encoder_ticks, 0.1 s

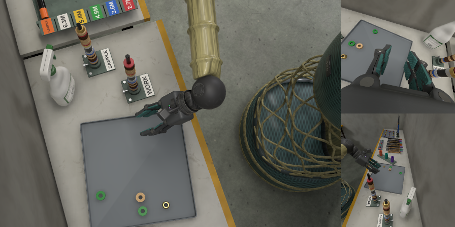R joints 89 18 88 116 44 81 83, 698 192 189, 67 24 -71, 33 -94 0, 44. Torso joints 544. Camera 642 452 1371, -1 -24 -97, -100 -8 2
3065,2248,3054,3364,2550,2969,2992,44,544

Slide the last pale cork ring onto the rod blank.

3053,2212,3037,3317,2545,2883,2922,44,543
